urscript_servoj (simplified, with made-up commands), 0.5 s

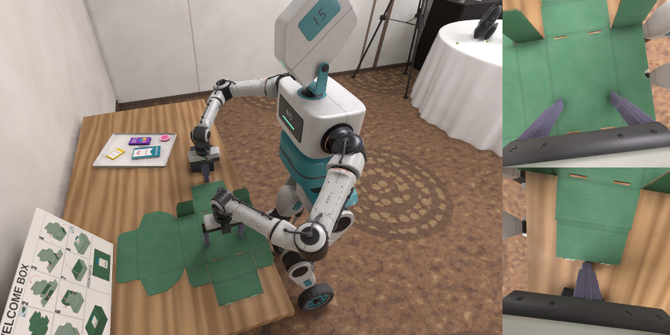R joints 73 42 -91 101 74 -82 -29, 444 -196 12, 0 -3 -100, 100 -2 0, 0. L joints 63 43 -78 101 76 -78 -35, 448 154 17, 0 -19 -98, -100 0 0, 115. Torso joints 352. Base. Camera 559 839 953, -23 -73 -65, -95 31 0
right: servoj([1.2788, 0.7375, -1.5965, 1.7660, 1.2968, -1.4244, -0.4988])
right: rq_move(255)
left: servoj([1.1052, 0.7567, -1.3645, 1.7544, 1.3322, -1.3549, -0.6086])
left: rq_move(26)
set_torso([0.352])
set_base([0.000, 0.000, 0.0000])

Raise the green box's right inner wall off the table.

right: servoj([1.2765, 0.6844, -1.5949, 1.7389, 1.2924, -1.4326, -0.4823])
left: servoj([1.0784, 0.7543, -1.3750, 1.7440, 1.3182, -1.3151, -0.6206])
set_torso([0.351])
set_base([0.000, 0.000, -0.0002])
